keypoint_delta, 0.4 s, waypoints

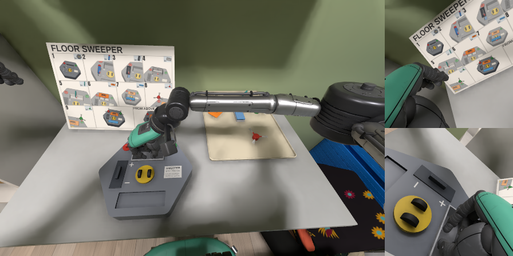R -129 400 232, 0 100 0, -100 0 -5, 3, tips 15 34 123, 16 60 125, 6 43 73, -10 40 65, -22 39 59. L -352 163 209, 0 100 0, 13 0 -99, 96, tips 15 12 123, 21 -106 124, 4 -106 125, -13 -107 122, -28 -104 102. Base. Head -7 37. Camera 447, 2 75 66, 100 -2 0

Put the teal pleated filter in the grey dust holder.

R519440520510500500494500500t500495502i499506501m500500501r500500501l501500501 L500499499498500501500500501 B500500500
